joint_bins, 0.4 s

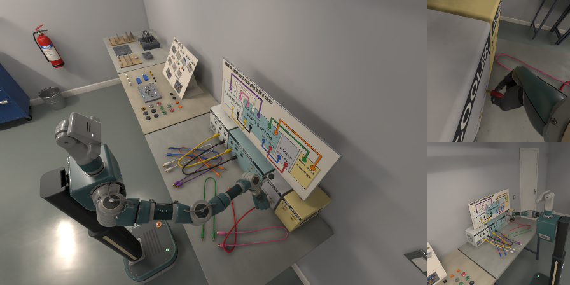R joints 70 26 -71 40 -144 77 -50, 752 -340 904, 43 6 -90, -19 -97 -16, 4, tips 17 32 124, 16 57 126, 7 45 63, -10 43 56, -22 42 51. Torso joints 742. Base. Camera 260 -613 1979, 31 57 -76, 88 -47 1

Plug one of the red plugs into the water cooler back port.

123 142 127 145 128 107 116 0 129 132 125 130 123 125 128 128 128 128 128 128 128 128 128 128 128 128 128
